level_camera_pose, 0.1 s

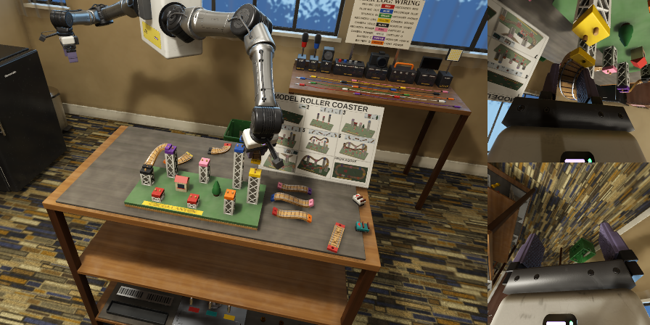R -815 574 1618, 0 100 0, -56 0 83, 94. L 71 574 869, -9 88 47, -94 9 -33, 32. Base. Camera 782, 4 58 81, 100 -6 0
R296644655500600500444500583094 L518644467491588547406509467032 B500500500

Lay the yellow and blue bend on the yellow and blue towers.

L518647467492588548407510466000
